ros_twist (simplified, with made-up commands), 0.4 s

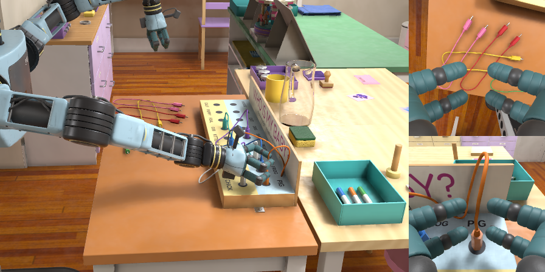R 756 -177 92, 98 0 -20, 0 -100 0, 19, tips 19 -18 109, 19 18 109, -19 18 109, -19 -18 109. L 482 430 225, 16 4 -99, 20 -98 0, 19, tips 19 18 109, 19 -18 109, -19 -18 109, -19 18 109. Base. Camera 462 -1283 696, 9 90 -42, 100 -9 2

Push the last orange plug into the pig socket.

right_twist: {linear: {x: -0.043, y: 0.001, z: 0.042}, angular: {x: 0.00, y: 0.00, z: 0.00}}
right_gripper: {position: 0.019}
right_thumb: {thumb_x: 0.000, thumb_y: 0.000, thumb_z: 0.000}
right_index: {index_x: 0.000, index_y: 0.000, index_z: 0.000}
right_middle: {middle_x: 0.000, middle_y: 0.000, middle_z: 0.000}
right_ring: {ring_x: 0.000, ring_y: 0.000, ring_z: 0.000}
left_twist: {linear: {x: 0.030, y: -0.124, z: -0.001}, angular: {x: 0.03, y: 0.04, z: -0.53}}
left_gripper: {position: 0.020}
left_thumb: {thumb_x: 0.000, thumb_y: 0.000, thumb_z: 0.000}
left_index: {index_x: 0.000, index_y: 0.000, index_z: 0.000}
left_middle: {middle_x: 0.000, middle_y: 0.000, middle_z: 0.000}
left_ring: {ring_x: 0.000, ring_y: 0.000, ring_z: 0.000}
cmd_vel: {linear: {x: 0.000, y: 0.000}, angular: {z: 0.000}}
